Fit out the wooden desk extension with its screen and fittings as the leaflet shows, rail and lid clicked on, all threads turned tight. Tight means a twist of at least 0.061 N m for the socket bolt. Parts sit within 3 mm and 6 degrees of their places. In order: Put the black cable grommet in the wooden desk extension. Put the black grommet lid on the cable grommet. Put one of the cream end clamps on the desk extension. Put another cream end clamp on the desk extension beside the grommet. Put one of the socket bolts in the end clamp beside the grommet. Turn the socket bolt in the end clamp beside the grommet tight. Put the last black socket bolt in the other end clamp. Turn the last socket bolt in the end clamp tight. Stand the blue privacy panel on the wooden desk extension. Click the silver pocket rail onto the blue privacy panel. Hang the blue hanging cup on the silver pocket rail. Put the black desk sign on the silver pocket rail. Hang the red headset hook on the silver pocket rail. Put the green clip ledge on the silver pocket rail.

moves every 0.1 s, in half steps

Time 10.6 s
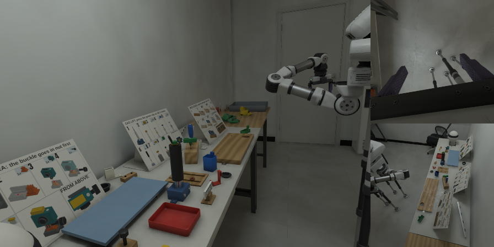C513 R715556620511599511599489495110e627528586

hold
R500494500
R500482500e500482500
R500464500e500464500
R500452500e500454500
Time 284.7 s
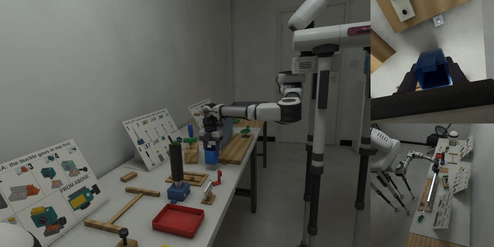C513 R527605535500600501587501451055e603547483

R560400527501440497500
R562402528502438499500
R561408529502436499500
R560412532501436497500e519462492
R561418536501436497500e515452497
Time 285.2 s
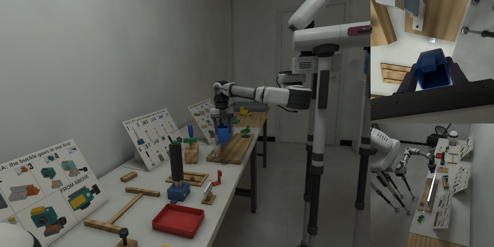C513 R542582541500600501600500500055e609535480

R564426541501434497500e523414502
R566436552501434497500e520406508
R566448566500436500500
R560472582500436500500
R545492595502436499500e454460529
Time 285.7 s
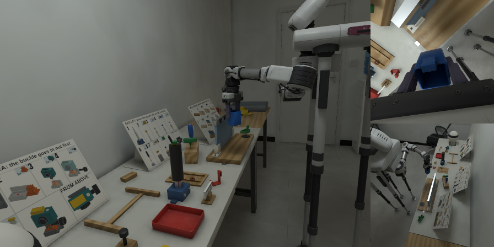C513 R560565555499600500583501556055e612514482

R502512595501436497500e421466544
R459528586502440499500
R447542560502456499500
R459548532501472502500
R477532513501486502500
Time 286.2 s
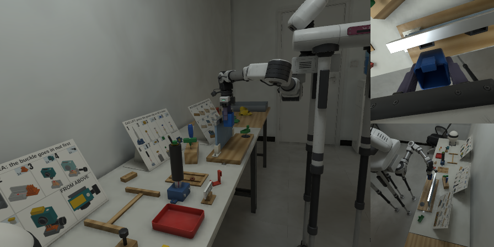C513 R556572576501600500546499589055e593509493

hold
hold
hold
R495502503500498500500
R491506504
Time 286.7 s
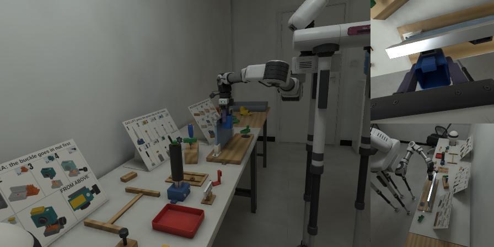C513 R554575577500600501541499591055e592509494

R489508505
R491508504
hold
R498502501
hold
hold
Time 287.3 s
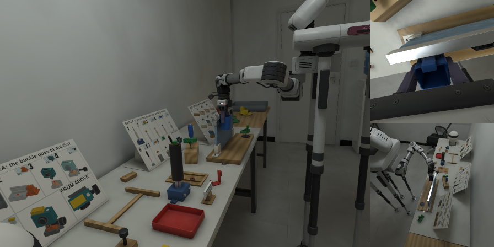C513 R552576578500600501541499591055e590510495

R500504500
R500506500
R500506500
R500504500
hold
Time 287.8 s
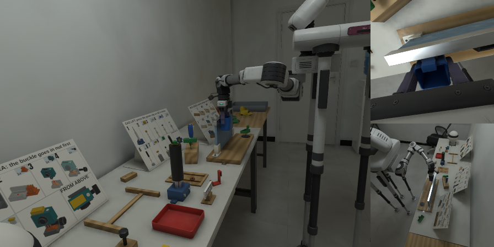C513 R552577578500600501541499591055e590511495

hold
R500500500
hold
R500502500
R500510500
R500520500
R500522500
R500520500
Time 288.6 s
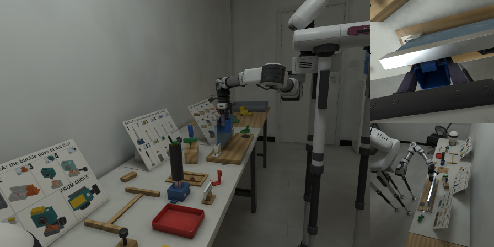C513 R552581578500600501541499591055e589512495

hold
hold
hold
R500502500500500500512
hold
hold
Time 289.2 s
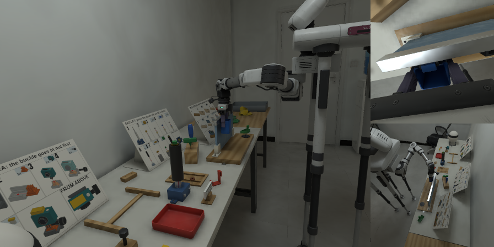C513 R552582578500600501541499591056e589513495

hold
hold
hold
R500494500
R498466501
R496434498500500500540
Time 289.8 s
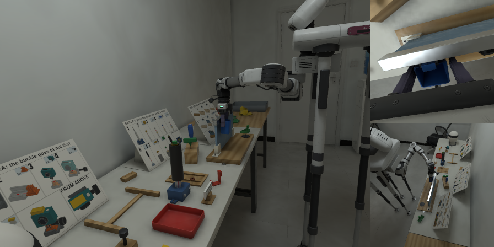C513 R552579578500600501541499591067e590511495

R490410485500500500540
R477404470501500502540e520500487
R454432439502500503540e521532474
R433472412502500503536
R426502401502500506500
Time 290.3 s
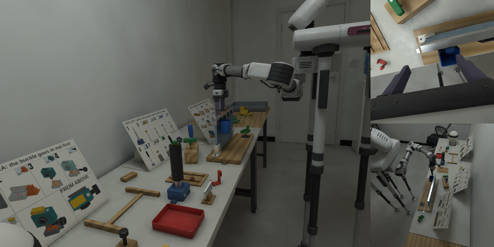C513 R543561566498600503541499591103e596512490

R426516398502500506500e534516475
R431524394502500506500e531516479
R434528392503498508500
R441530391503498508500
R446530387501500509500
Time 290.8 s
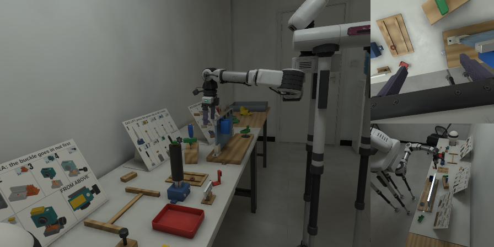C513 R524566538492600506541498591110e604519484

R452534385501500509500
R458536384503498508500
R462536383503498508500
R464536382501500509500
R468536381501500509500
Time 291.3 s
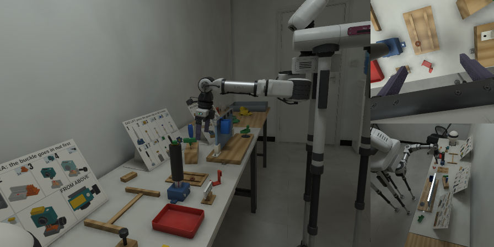C513 R512575507485599508540498591110e609528480

R475538381500498507500
R484540380502498506500
R494540381503500508500
R514544385500500507500
R529550393500498507500
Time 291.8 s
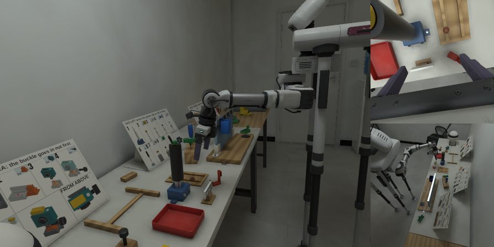C513 R509585475479597511540499592110e612536479

R534568412502498506500
R530584434502500506500
R515588466
R502576492
R497544502
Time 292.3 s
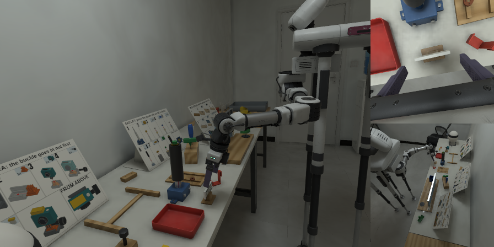C513 R515605460475596512540499592110e617548478

hold
hold
hold
R492514503
R487530506
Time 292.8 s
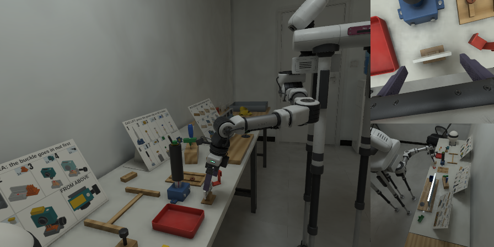C513 R514608461475596511539499592110e617549478

R487540506
R487540506
R491534504500498500500
R494526502
R497514502
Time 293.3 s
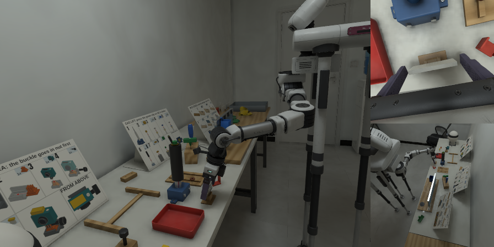C513 R511618462475596512539499592110e613553480

hold
hold
R500498500500500500460
R500500500500500500460
R500500500500500500460
hold
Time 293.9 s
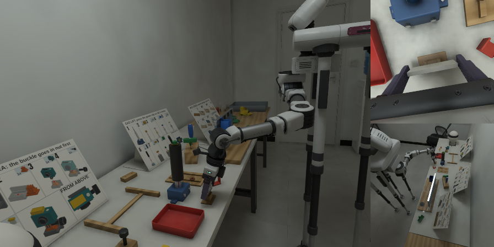C513 R511618462475596511539499592090e613554480

R500500500500500500460
R500500500500500500490
R500500500500500500490
R500500500500500500490
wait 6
R500468500
R498432504
R492404517
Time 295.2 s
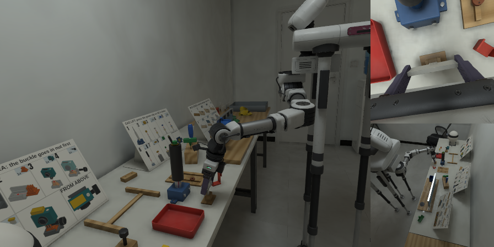C513 R511614462475596511539499592089e614550479

R486392533
R484386547
R481386554
R480388557
R480390559e482450510
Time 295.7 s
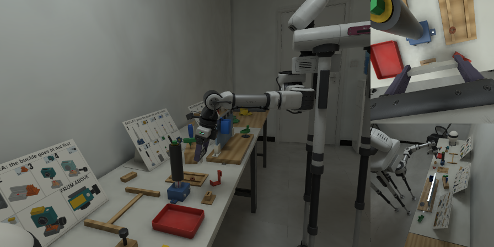C513 R507584473475596511539499592089e611535479

R485396568500502500500
R489402577
R498416590
R506430602
R517448611502502499500
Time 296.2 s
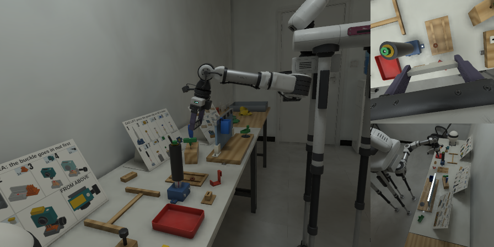C513 R506557497475596511540500592089e608522482

R526464617
R532482619
R536492621
R538498621
R540500620
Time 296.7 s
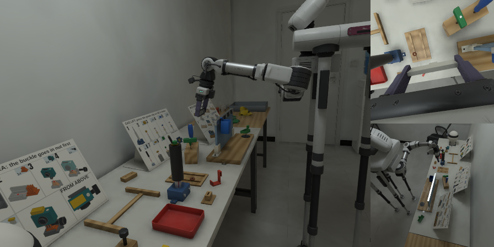C513 R515552529476596511540499592089e609516483

R545502620
R546504618
R551506615502502499500
R557506613
R562506610
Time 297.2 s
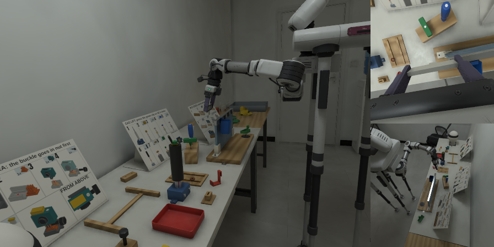C513 R529553561476596512541499591089e603510487

R567508607
R571510604e457490529
R574512602499502498500e441508530
R575514601e439498539
R574520595e438498547
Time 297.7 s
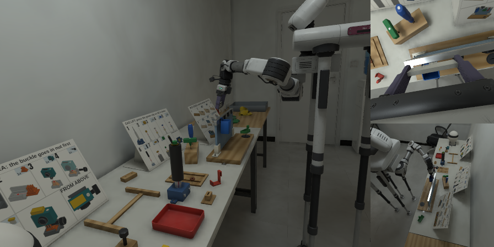C513 R549556589476597511541500591089e591507496

R558528572e440518540
R537534547e454522531
R518524524e478510515
hold
R500500500
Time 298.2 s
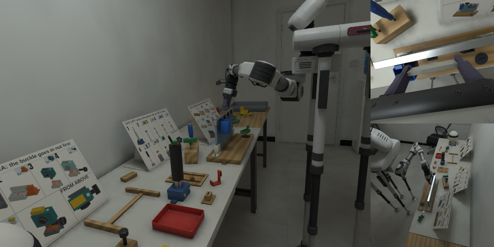C513 R558562600477597511541499591089e582509503

hold
hold
hold
R496502501
R489504502
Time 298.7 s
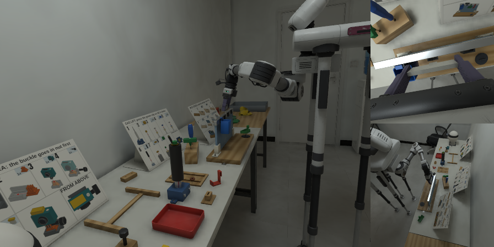C513 R557562600477597511542499591089e581509503

R488504503500498500500
R491504504
R495504503
R497502502
hold
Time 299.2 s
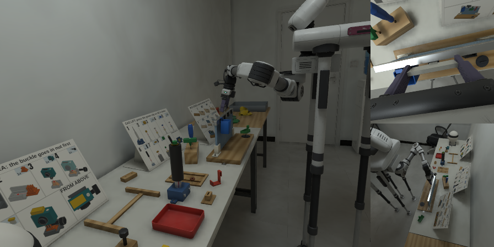C513 R555563601477597511541499591089e580509504

R500502500
R500504500
R500506500
R500506500
R500504500
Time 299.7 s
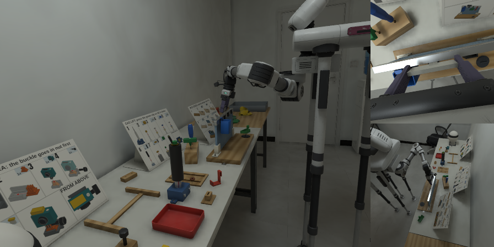C513 R555564601477597511541499591089e580510504

R500502500499500498500
hold
hold
hold
R499512498
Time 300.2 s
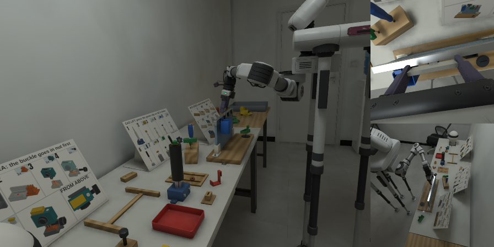C513 R555565601477597511541499591089e580510504

R499522498
R499524498
R498518501
R500512500
hold
